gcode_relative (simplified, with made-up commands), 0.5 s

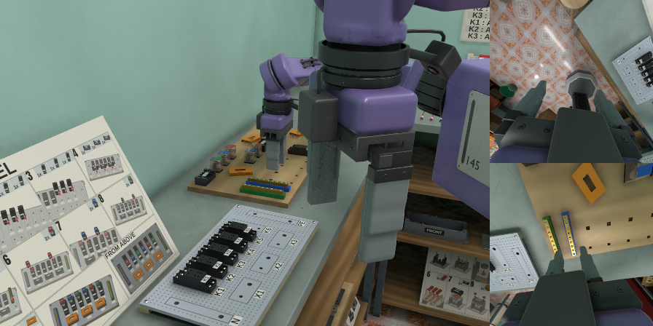R 356 -434 85, 1 1 -100, -62 -78 -1, 33. L 542 249 330, 0 0 -100, 0 -100 0, 94. Camera 743 604 549, -26 -88 -39, -96 29 1

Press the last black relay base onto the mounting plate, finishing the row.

T1 G91 G1 X-74.7 Y-97.9 Z-4.4 A-0.2 B0.0 C0.7 S33.4
T2 G91 G1 X0.0 Y-0.1 Z0.0
